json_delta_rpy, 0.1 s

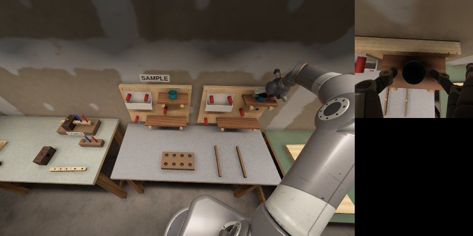R 859 22 467, 44 22 -87, 44 -90 0, 82, tips 0 -54 175, 30 124 158, 0 52 178, -30 124 158. Base. Head 28 50. Camera 9 193 1045, 57 30 -77, 47 -88 0

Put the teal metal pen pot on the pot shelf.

{"arm": {"position": {"x": -5.6, "y": -2.0, "z": 12.3}}}
